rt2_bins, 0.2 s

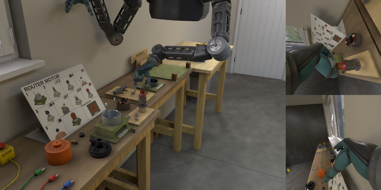R 468 -343 1401, 55 51 -66, 82 -50 29, 96, tips 15 -12 123, 21 106 124, 4 106 125, -13 107 122. L 348 -59 1004, 58 34 -74, -51 86 0, 28, tips 15 -17 125, 15 -76 126, 6 -44 75, -10 -40 66. Base. Camera 1564 589 1548, -81 -43 -40, -47 89 -1

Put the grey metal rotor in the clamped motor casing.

0 128 128 128 128 128 128 0 128 128 128 128 128 128 128 128 128 128 128 128 133 131 118 128 128 128 180 128 128 128 128 128 128 128 128 128 128 128 128 128 128 128
